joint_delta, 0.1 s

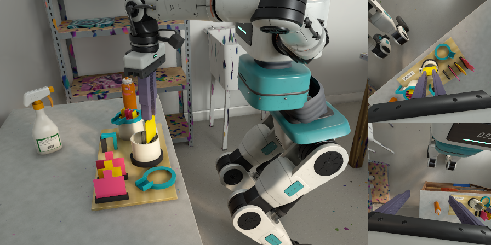R joints 148 32 -108 99 -41 98 -117, 348 -132 1048, 0 0 -100, 0 100 0, 128. L joints 132 52 -125 103 113 -82 17, 454 280 874, 4 -2 -100, 43 90 0, 18. Torso joints 198. Base. Camera 420 1037 1239, -6 -88 -47, -99 9 -4

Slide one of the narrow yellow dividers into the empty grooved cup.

R500500500501500499500500 L464513523511473504511496 B500500500
